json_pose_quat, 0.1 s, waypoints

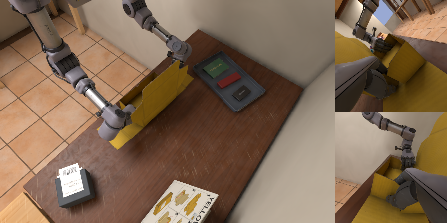R 261 -122 823, -37 21 -90, 4 98 21, 0, tips 16 43 123, 21 55 125, 5 55 126, -11 55 122, -29 51 110. L 301 125 818, 22 -16 -96, -4 98 -17, 0, tips 12 -40 124, 21 -52 125, 5 -52 125, -11 -53 122, -30 -55 109. Base. Camera 730 -384 1769, -31 38 -87, 72 69 5
{"right": {"position": [0.261, -0.122, 0.823], "rotation": [0.189, -0.001, -0.976, -0.110], "gripper": 0.000, "thumb": [0.016, 0.043, 0.123], "index": [0.021, 0.055, 0.125], "middle": [0.005, 0.055, 0.126], "ring": [-0.011, 0.055, 0.122], "little": [-0.029, 0.051, 0.110]}, "left": {"position": [0.301, 0.125, 0.818], "rotation": [0.111, -0.031, 0.990, -0.082], "gripper": 0.000, "thumb": [0.012, -0.040, 0.124], "index": [0.021, -0.052, 0.125], "middle": [0.005, -0.052, 0.125], "ring": [-0.011, -0.053, 0.122], "little": [-0.030, -0.055, 0.109]}, "base": [0.000, 0.000, 0.000]}

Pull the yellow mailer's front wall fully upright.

{"right": {"position": [0.259, -0.122, 0.813], "rotation": [0.188, -0.003, -0.976, -0.109], "gripper": 0.001, "thumb": [0.017, 0.055, 0.119], "index": [0.020, 0.048, 0.123], "middle": [0.005, 0.050, 0.124], "ring": [-0.011, 0.052, 0.121], "little": [-0.029, 0.050, 0.110]}, "left": {"position": [0.299, 0.126, 0.813], "rotation": [0.109, -0.032, 0.990, -0.083], "thumb": [0.018, -0.066, 0.113], "index": [0.020, -0.033, 0.115], "middle": [0.005, -0.043, 0.121], "ring": [-0.011, -0.048, 0.120], "little": [-0.029, -0.054, 0.109]}}
